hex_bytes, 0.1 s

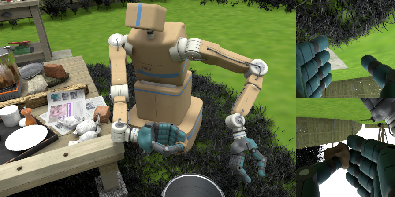R 83 701 781, 97 14 -22, 22 -1 98, 3, tips 0 -16 178, 43 12 182, 14 12 182, -14 12 182, -43 12 182. L 441 946 815, 20 73 -65, 98 -10 18, 63, tips 0 46 181, 43 -43 183, 14 -43 183, -14 -43 183, -43 -43 183. Camera 1217, -4 51 86, 100 7 0

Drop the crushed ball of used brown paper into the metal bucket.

8078257F57E47FB7FAFFF80080080C80080080080080080080080080080080080080080080080080080097E800800800800800800800800800800800800800800800
